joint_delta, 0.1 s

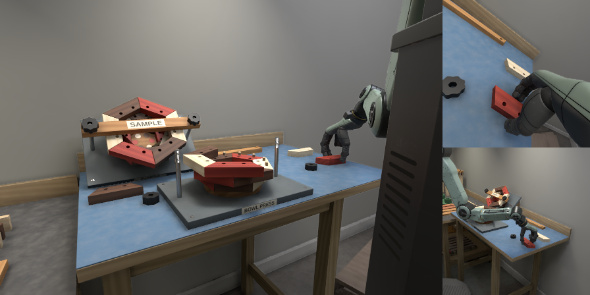R joints 13 18 84 25 -75 -44, 667 -34 31, 0 0 -100, 86 51 0, 57, tips 19 18 149, 30 94 150, 8 94 150, -13 49 80. Torso joints 689. Base. Camera -355 251 281, 96 17 -22, 17 -99 -1

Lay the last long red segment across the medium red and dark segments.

R500498492501510495499t500500500i500500500m500500500r500500500
